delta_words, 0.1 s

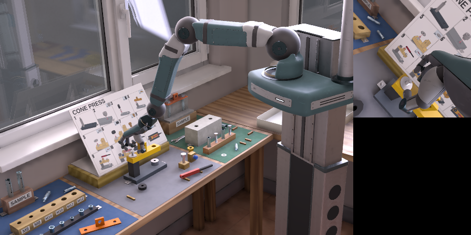R -230 945 1863, -3 100 -6, -88 0 48, 30, tips 16 16 107, 16 78 107, 6 43 74. Base. Camera 1070, -2 39 92, 100 5 0

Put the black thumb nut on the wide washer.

R up 13 tipaway 0 close 1t500500500i500500500m500500499 B500500500
